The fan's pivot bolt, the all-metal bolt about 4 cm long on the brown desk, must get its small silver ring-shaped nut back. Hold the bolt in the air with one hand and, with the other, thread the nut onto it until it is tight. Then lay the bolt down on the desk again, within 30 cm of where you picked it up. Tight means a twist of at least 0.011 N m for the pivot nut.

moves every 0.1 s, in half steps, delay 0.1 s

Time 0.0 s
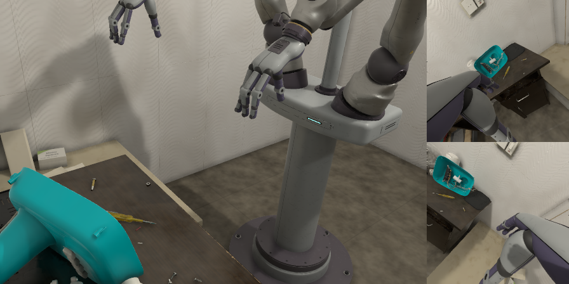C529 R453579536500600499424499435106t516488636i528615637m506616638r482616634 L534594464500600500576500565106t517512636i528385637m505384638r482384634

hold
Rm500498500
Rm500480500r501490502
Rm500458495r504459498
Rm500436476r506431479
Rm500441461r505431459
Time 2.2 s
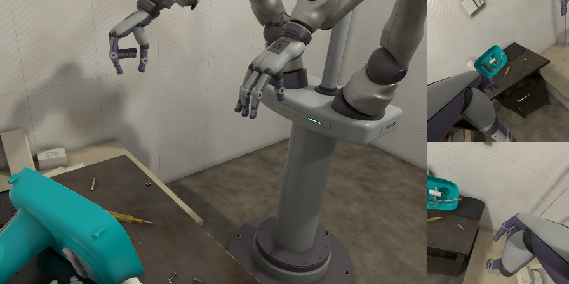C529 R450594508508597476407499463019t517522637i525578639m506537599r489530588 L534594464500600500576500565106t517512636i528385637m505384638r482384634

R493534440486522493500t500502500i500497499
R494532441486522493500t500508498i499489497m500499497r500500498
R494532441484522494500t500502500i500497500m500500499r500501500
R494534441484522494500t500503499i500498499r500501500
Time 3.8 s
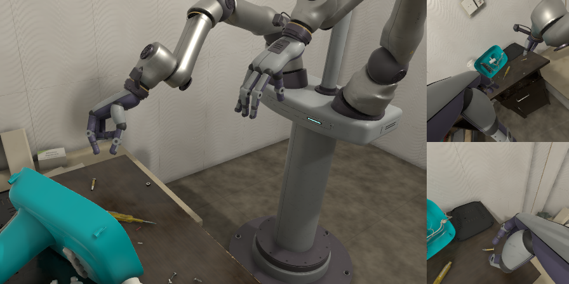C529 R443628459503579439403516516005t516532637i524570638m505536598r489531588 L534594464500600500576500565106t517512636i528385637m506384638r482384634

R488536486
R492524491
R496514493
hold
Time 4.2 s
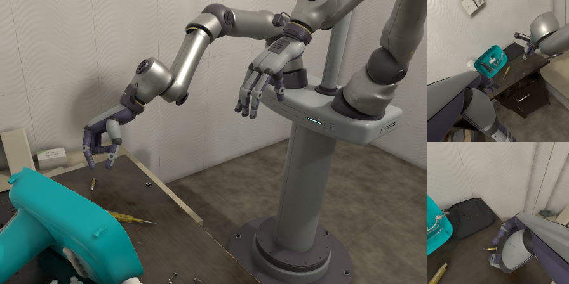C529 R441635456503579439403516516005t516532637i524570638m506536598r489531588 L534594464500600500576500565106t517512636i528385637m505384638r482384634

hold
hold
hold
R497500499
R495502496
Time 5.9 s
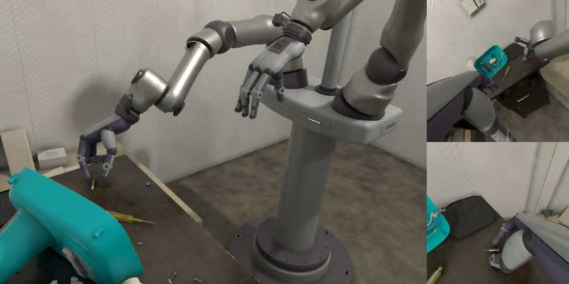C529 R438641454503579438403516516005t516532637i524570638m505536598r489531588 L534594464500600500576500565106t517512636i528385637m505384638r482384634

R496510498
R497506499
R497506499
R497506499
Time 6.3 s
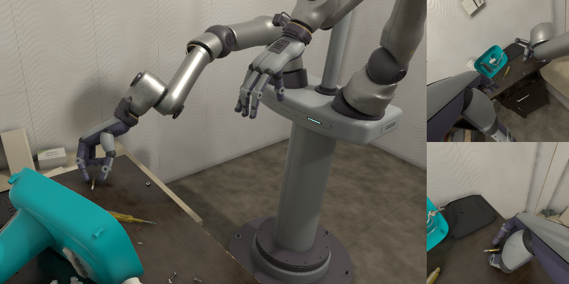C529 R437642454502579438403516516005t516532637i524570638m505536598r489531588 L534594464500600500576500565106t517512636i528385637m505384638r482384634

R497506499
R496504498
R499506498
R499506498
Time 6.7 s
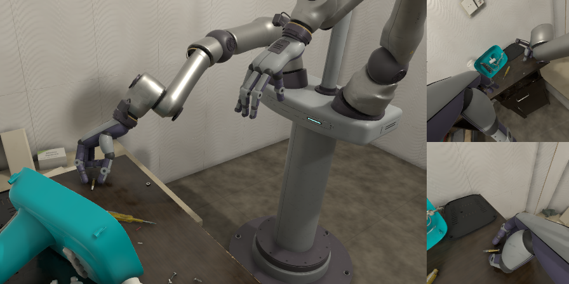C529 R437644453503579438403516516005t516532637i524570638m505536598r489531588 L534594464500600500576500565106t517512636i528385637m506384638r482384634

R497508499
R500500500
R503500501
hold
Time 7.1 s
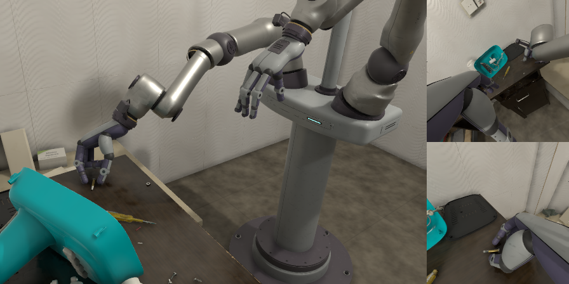C529 R437644453502579438403516516005t516532637i524570638m506536598r489531588 L534594464500600500576500565106t517512636i528385637m505384638r482384634

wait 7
R502502499
hold
hold
hold
Rt500505500i499496500
Rt500506500
Ri499495500
Rt500505500i499495500
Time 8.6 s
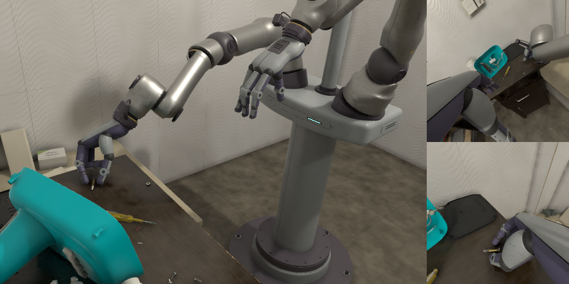C529 R437644453502579438403516516000t516535637i524568638m505536598r489531588 L534594464500600500576500565106t517512636i528385637m506384638r482384634

Rt500505500i499495500
Rt500505500i499494500
Rt500506500i500494500
Rt499507499i499494500
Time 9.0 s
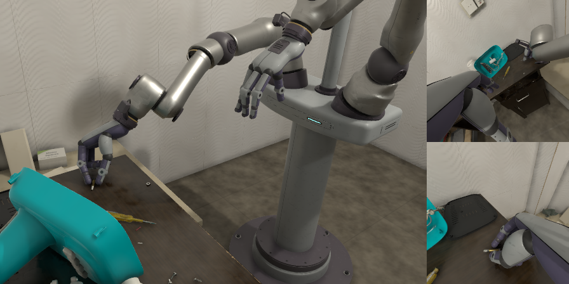C529 R437644453503579438403516516000t517538638i523562638m506537599r489531588 L534594464500600500576500565106t517512636i528385637m506384638r482384634

Rt499508499
Rt499507498i500496499m500499499r500500499
Rt499509497i499494497m500498495r500499496
Rr500498495
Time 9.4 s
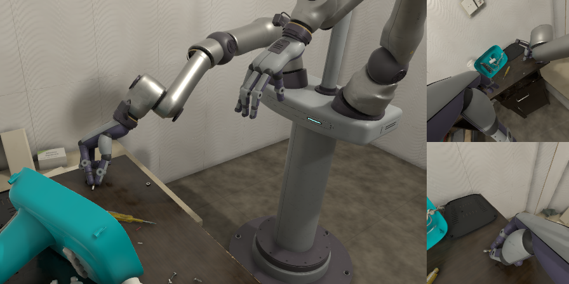C529 R437644453503579438403516516000t518541638i523556638m505537599r489531588 L534594464500600500576500565106t517512636i528385637m506384638r482384634

Rt499508497m500498495r500499495
Rt499507498i500497499m500498495r500499495
R499502503500494500500m500498495r500499495
R500502507500488500500m500498495r500499495
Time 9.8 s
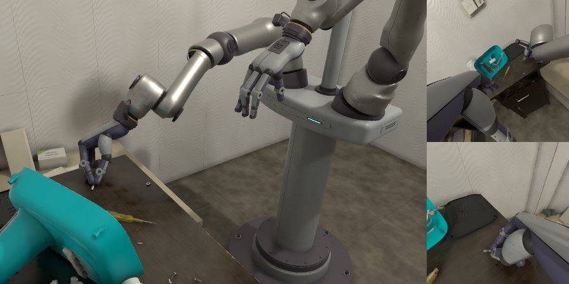C529 R437644453503579438403516516000t518544637i523553637m506536596r489529582 L534594464500600500576500565106t517512636i528385637m505384638r482384634

R502502513500482500500m500498495r500499495
R507502517502476499500m500498495
R507502522501472497500m500498495r500500498
R507504522499470498500m500498495
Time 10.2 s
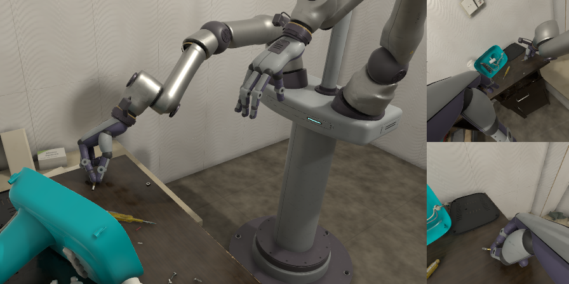C529 R438644455510579439401515504000t518544637i523554637m506535594r489528576 L534594464500600500576500565106t517512636i528385637m506384638r482384634

R508504519500474500500m500498495
R507504517502480499500
R506502515502482499500m500498495
R505502511500484500500
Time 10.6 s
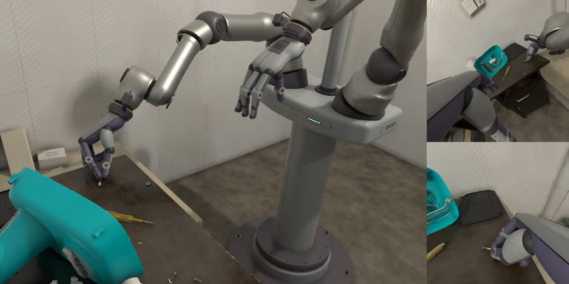C529 R440644459521579442402516486000t517544637i523555638m506535592r489528575 L534594464500600500576500565106t517512636i528385637m505384638r482384634

R505502511500486500500m500498495
R505502511502488499500
R507502510502488499500m500498495
R507502510500486500500
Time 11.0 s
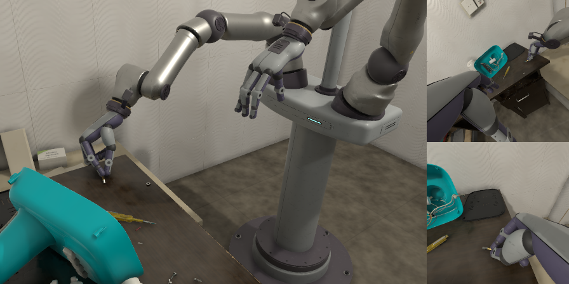C529 R441643462527579444404516476000t517544637i523555638m505534591r489528575 L534594464500600500576500565106t517512636i528385637m506384638r482384634

R505502511500486500500m500498495
R506502513502484499500
R507502514503482501500m500499495
R508502516500480500500
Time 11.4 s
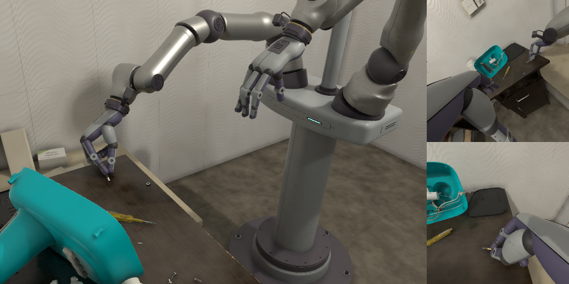C529 R442643464533579448407516466000t517544637i523555638m506534590r489528575 L534594464500600500576500565106t517512636i528385637m505384638r482384634

R508502519500478500500
R508502519500476500500t500505499i500496499r500500501
R508502516502480499500t500506499m500499498r500500502
R507502514502484499500t500506498i500494498m500499497r500500501
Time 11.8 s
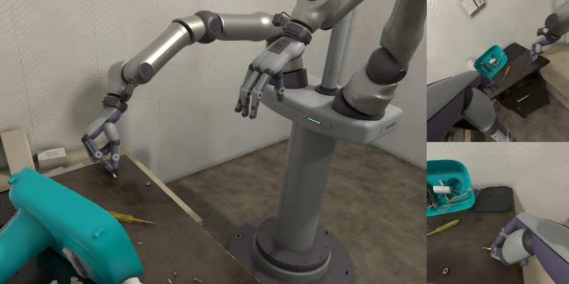C529 R444643467540579453414515452000t517544637i523556638m505534589r489528575 L534594464500600500576500565106t517512636i528385637m506384638r482384634

R505502511500488500500
Rm500499496r500500499
R501502502
hold
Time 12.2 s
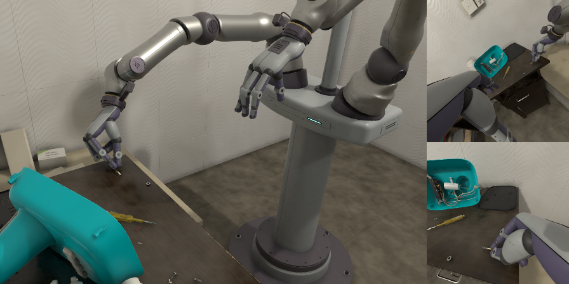C529 R445643470544579457418515444000t517544637i523555638m505534589r489528576 L534594464500600500576500565106t517512636i528385637m506384638r482384634

Rt500505499i500496499
R500502500t500507498i500495498m500499497
R500498500
R500492500
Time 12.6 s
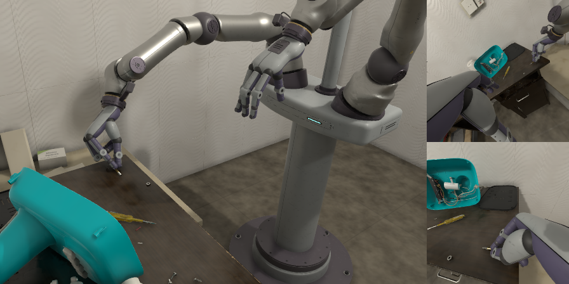C529 R446644470544579457418516444000t517544637i523555638m506534588r489528576 L534594464500600500576500565106t517512636i528385637m506384638r482384634

R500484500
R501474502
R505470504500498500500
R507470507
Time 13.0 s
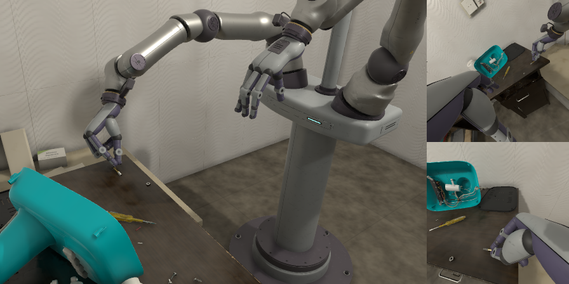C529 R446641470544579457418516444000t517544637i523555638m506534588r489528576 L534594464500600500576500565106t517512636i528385637m506384638r482384634

R507478507
hold
Rt500505499i500496499
R500500500m500499498r500500501
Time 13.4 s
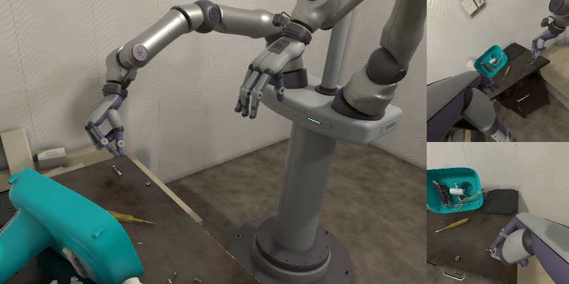C529 R447636471545579458419516444000t517544637i523555638m506534588r489528576 L534594464500600500576500565106t517512636i528385637m506384638r482384634

Ri500496499m500499499
Rt500504498i500498499
Rt499494501i501511503m500499500r500500501
Rt499474503i503531505m500501503r500501504
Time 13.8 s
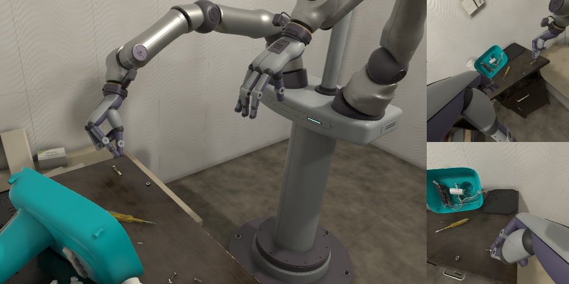C529 R447636471545579458419516444000t517543637i523555638m506533589r489528577 L534594464500600500576500565106t517512636i528385637m505384638r482384634

Rt498462502i504546502m500501504r500501507
Rt498460499i504543498r500502509
Rt500466495m500503507r500502508
Rt501479496i501516496m500502506
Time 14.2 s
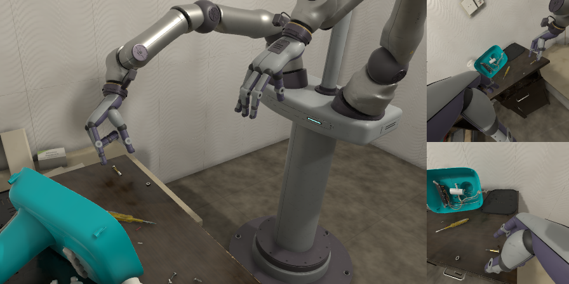C529 R447636471545579458419516444041t515509640i527598641m506534592r489529583 L534594464500600500576500565106t517512636i528385637m505384638r482384634

hold
Rt501495499
hold
Rt500509501i499496501
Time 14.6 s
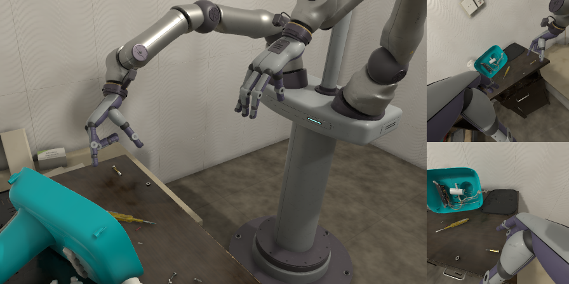C529 R447636471545579458419516444071t517488636i528614638m506536598r489531588 L534594464500600500576500565106t517512636i528385637m506384638r482384634

R502500499504502502500t500512501i499490501
R502500499506502505500t500513501i499487501
R503500498510502508500t500512500i499489500
R503500498512502511500t500510496i499491499
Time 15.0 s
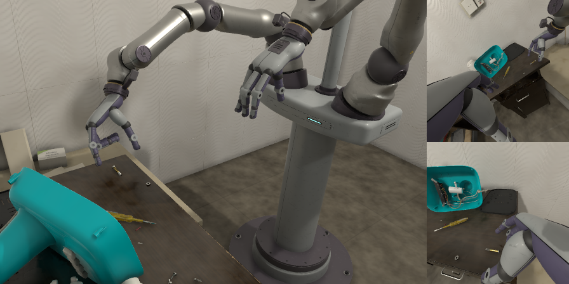C529 R447636471542581460418515445053t517500637i527603639m506536598r489531588 L534594464500600500576500565106t517512636i528385637m506384638r482384634

R505500494513504513500t500511489i499491494
R504500495513504513500t500513481i499490487
R505500497513502513500t500511483i499488477
R505500497513502513500t500511487i500489481
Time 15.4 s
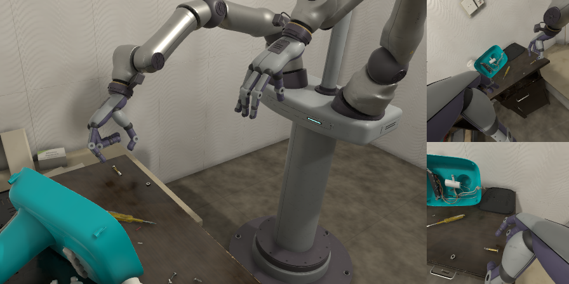C529 R448636471534588467415514448030t517517623i526590630m505536598r489531588 L534594464500600500576500565106t517512636i528385637m506384638r482384634

R504500495513504513500t500510493i499489488
R505502494513504513500t500511496i499489496
R505502497513502513500t500504498i499490499
R505502497515502512500t500503499i500495500
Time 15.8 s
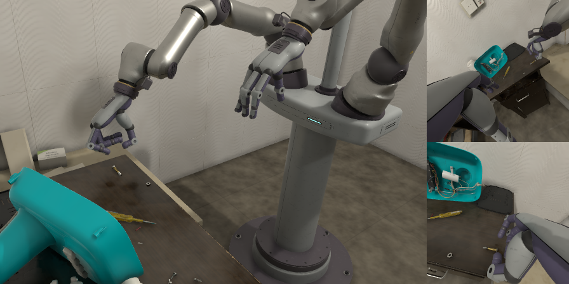C529 R448637470525594476413511452010t517529613i525575614m506536598r489531588 L534594464500600500576500565106t517512636i528385637m505384638r482384634

R504500495515504512500t500502500i500495500
R504502495513504513500
R505502497513502513500t500503500
R504502495513502513500t500500499i500499499m500500499r500500499
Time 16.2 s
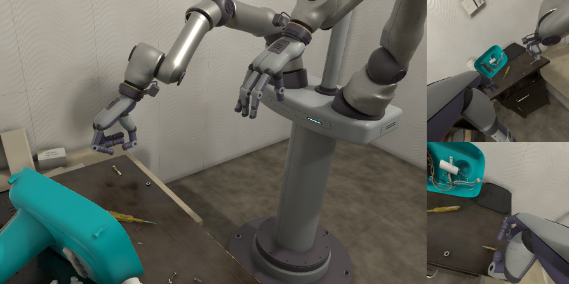C529 R449637470516598486411508455005t517532613i525569614m506536598r489531588 L534594464500600500576500565106t517512636i528385637m505384638r482384634

R504500495513504513500t500499500i500500501m500501500r500500501
R504502495512504511500t500499500i500499500m500501500r500499500
R504504495513502513500t500501499i500498499m500499497r500499497
R504504495513502513500t500502500i500501500m500500501r500500499
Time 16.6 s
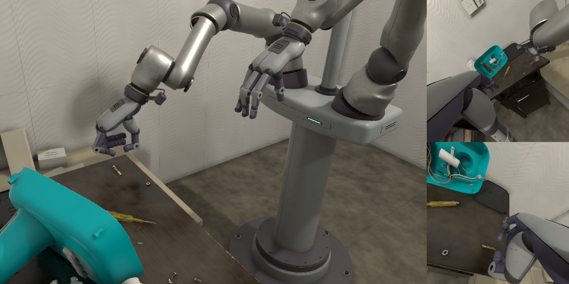C529 R450638469507600495410504458005t517532613i525568614m505537598r489530588 L534594464500600500576500565106t517512636i528385637m505384638r482384634

R505504497513502513500i500501500m500500501r500501501
R505506497513504513500
R504504495513504513500r500500501
R503508493515502512500
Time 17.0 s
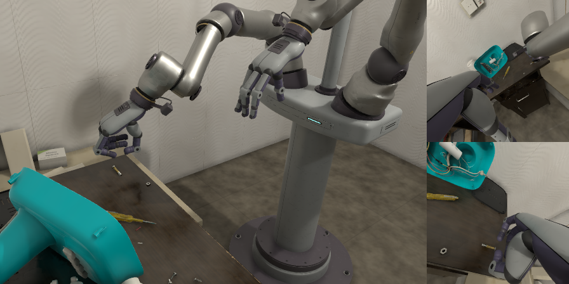C529 R450639469497600505408499460003t517533613i525569614m505537598r489531588 L534594464500600500576500565106t517512636i528385637m506384638r482384634

R501512494515502512500
R503520493511502509500
R499526496506502505500
R496526498502502503500
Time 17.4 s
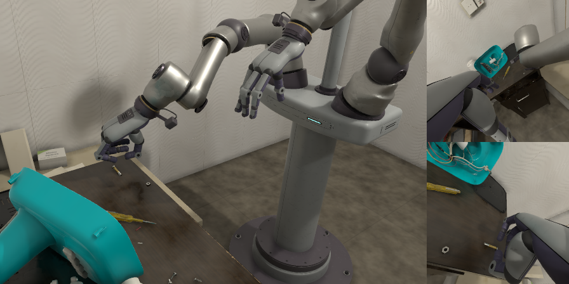C529 R450642468490599514408496461003t517534613i525569614m505537598r489531588 L534594464500600500576500565106t517512636i528385637m505384638r482384634

R496520498
R499514498
hold
hold
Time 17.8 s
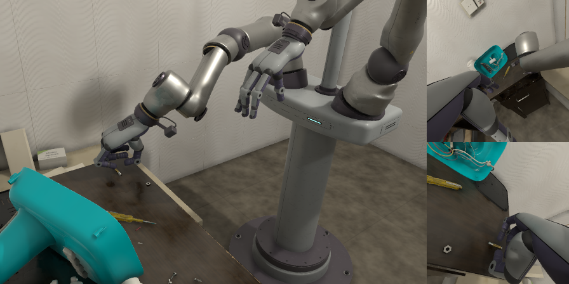C529 R450646468489598515408496462003t517534613i525569614m505537598r489531588 L534594464500600500576500565106t517512636i528385637m505384638r482384634

hold
R497500499
R494504499
R491506501
R492506503
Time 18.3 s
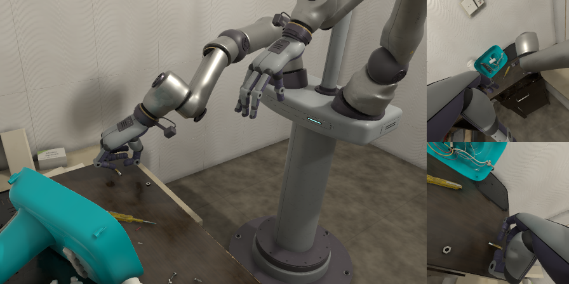C529 R449646468489598515408496462003t517534613i525569614m506537598r489531588 L534594464500600500576500565106t517512636i528385637m506384638r482384634

R492506503
R493506500
R494508502
R495508503
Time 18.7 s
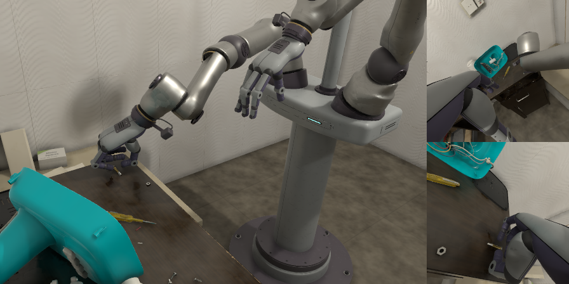C529 R447647468489598515408496462003t517534613i525569614m506537598r489531588 L534594464500600500576500565106t517512636i528385637m506384638r482384634

R494504502
R496506501
R497506502
R495504503
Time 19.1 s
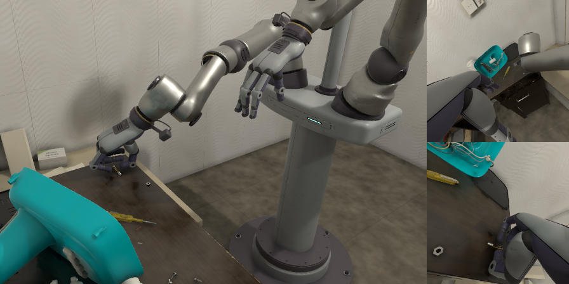C529 R446649468489598514408496462003t517534613i525569614m506537598r489531588 L534594464500600500576500565106t517512636i528385637m506384638r482384634

R495504503
R497504502
R496504501
R495506503
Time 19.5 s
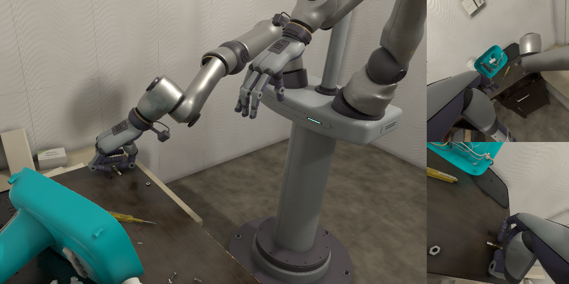C529 R446649469489598515408496462003t517534613i525569613m505537598r489531588 L534594464500600500576500565106t517512636i528385637m506384638r482384634

R500500500i500501501
Ri500502502
Ri500502502
hold
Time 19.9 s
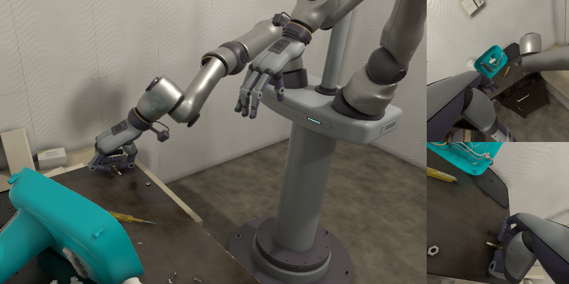C529 R445649469489598514408495462003t517534613i525568613m505537598r489531588 L534594464500600500576500565106t517512636i528385637m506384638r482384634

Ri500502502
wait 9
Rt500504500i500496501
Rt500505500i500495500
hold
Ri500495500
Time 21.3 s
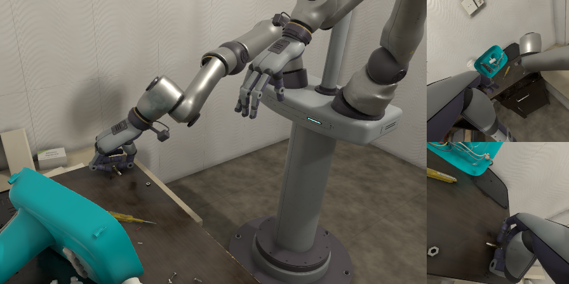C529 R445649469489598514408495462000t517537613i524565614m506537598r489531588 L534594464500600500576500565106t517512636i528385637m506384638r482384634

Ri500495500
Rt500501500i500495500
R500500500t500503500i500496500
Rt500504500i500496501
